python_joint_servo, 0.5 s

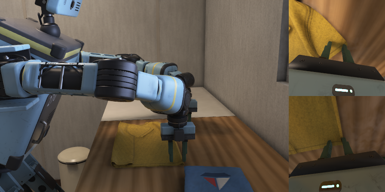R joints 120 28 -113 87 -87 70 -32, 550 -158 822, 0 -2 -100, 100 0 0, 33. L joints 108 19 -93 63 86 -81 -46, 620 144 823, 0 0 -100, 100 0 0, 34. Torso joints 404. Base. Camera 426 -1046 1262, 2 97 -24, 100 -3 -3
right.servo_j([2.091, 0.482, -1.965, 1.514, -1.513, 1.220, -0.552])
right.gripper.move(0.033)
left.servo_j([1.888, 0.339, -1.631, 1.105, 1.493, -1.412, -0.796])
left.gripper.move(0.034)
torso.move(0.404)
base.move(0.000, 0.000, 0.000)

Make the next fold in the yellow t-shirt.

right.servo_j([2.078, 0.479, -1.969, 1.508, -1.522, 1.209, -0.552])
left.servo_j([1.875, 0.335, -1.632, 1.096, 1.484, -1.401, -0.799])
